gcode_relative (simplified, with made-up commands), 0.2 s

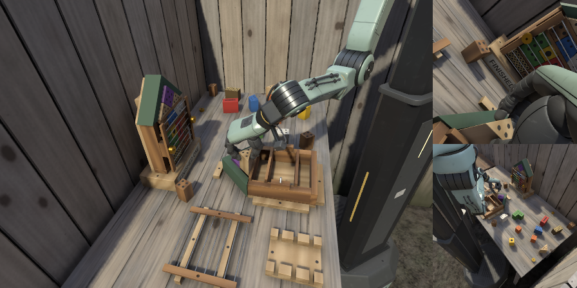R 30 526 134, 23 -19 -95, 63 77 0, 25, tips 20 33 148, 31 77 150, 8 77 149, -13 52 68. Base. Camera -517 806 637, 76 -26 -59, -39 -92 -10

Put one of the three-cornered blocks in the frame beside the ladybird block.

G91 G1 X0.5 Y-0.5 Z-2.4 A0.0 B0.0 C0.0 S10.4
